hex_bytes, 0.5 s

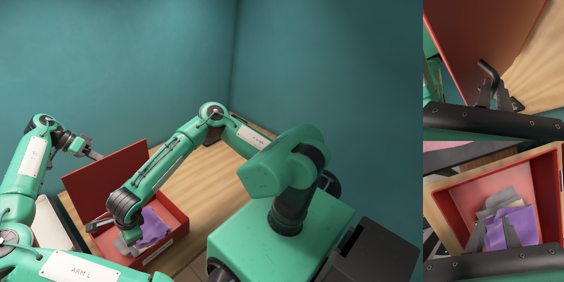R -238 737 443, -15 98 15, -57 -21 79, 32. L -335 574 618, 75 66 6, -56 59 59, 10. Base. Camera 841, 2 61 79, 100 -3 0

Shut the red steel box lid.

6E692369F9198AEA93A627FF804800800800800EC0800800800
